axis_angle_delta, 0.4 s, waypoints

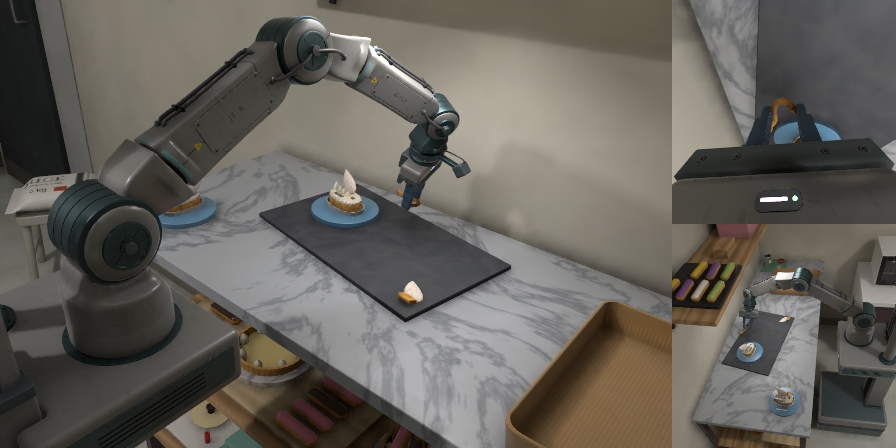R 736 -41 906, 17 29 -94, -97 -9 -21, 31. Base. Camera -248 -661 1454, 67 57 -47, 66 -75 2

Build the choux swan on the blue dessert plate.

position: -0.8 1.7 1.5; rotation: -0.51 -0.62 0.59 17.8; gripper: 3.1
base: 0.0 0.0 0.0
